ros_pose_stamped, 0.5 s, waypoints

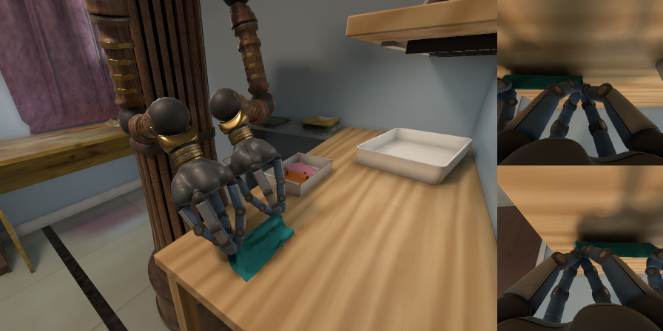R 547 -301 853, 55 0 -84, 59 71 38, 0, tips 0 -8 181, 12 -1 181, -1 12 181, -11 2 182. L 547 -144 857, 55 0 -84, -59 71 -39, 0, tips 0 8 179, 12 1 181, -1 -11 181, -10 0 183. Base. Camera 825 -540 1178, -62 68 -40, 75 66 -4
right_pose: {position: {x: 0.5467, y: -0.3014, z: 0.8529}, orientation: {x: 0.368, y: 0.885, z: 0.107, w: 0.264}}
right_gripper: {position: 0.0000}
right_thumb: {thumb_x: 0.0000, thumb_y: -0.0076, thumb_z: 0.1810}
right_index: {index_x: 0.0125, index_y: -0.0010, index_z: 0.1808}
right_middle: {middle_x: -0.0009, middle_y: 0.0115, middle_z: 0.1806}
right_ring: {ring_x: -0.0112, ring_y: 0.0017, ring_z: 0.1815}
left_pose: {position: {x: 0.5468, y: -0.1436, z: 0.8570}, orientation: {x: -0.365, y: 0.886, z: -0.110, w: 0.263}}
left_gripper: {position: 0.0000}
left_thumb: {thumb_x: 0.0000, thumb_y: 0.0084, thumb_z: 0.1791}
left_index: {index_x: 0.0121, index_y: 0.0015, index_z: 0.1809}
left_middle: {middle_x: -0.0007, middle_y: -0.0108, middle_z: 0.1810}
left_ring: {ring_x: -0.0099, ring_y: -0.0002, ring_z: 0.1832}
base: {forward: 0.0000, left: 0.0000, turn_left: 0.000}

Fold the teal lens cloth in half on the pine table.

right_pose: {position: {x: 0.5283, y: -0.3017, z: 0.8429}, orientation: {x: 0.366, y: 0.881, z: 0.115, w: 0.277}}
right_thumb: {thumb_x: 0.0000, thumb_y: 0.0097, thumb_z: 0.1709}
right_index: {index_x: -0.0105, index_y: 0.0001, index_z: 0.1667}
right_middle: {middle_x: 0.0000, middle_y: -0.0110, middle_z: 0.1672}
right_ring: {ring_x: 0.0130, ring_y: 0.0004, ring_z: 0.1660}
left_pose: {position: {x: 0.5284, y: -0.1439, z: 0.8450}, orientation: {x: -0.365, y: 0.885, z: -0.111, w: 0.266}}
left_thumb: {thumb_x: 0.0000, thumb_y: -0.0050, thumb_z: 0.1711}
left_index: {index_x: -0.0109, index_y: 0.0004, index_z: 0.1664}
left_middle: {middle_x: 0.0003, middle_y: 0.0125, middle_z: 0.1664}
left_ring: {ring_x: 0.0163, ring_y: -0.0001, ring_z: 0.1680}
base: {forward: -0.0006, left: 0.0003, turn_left: 0.000}
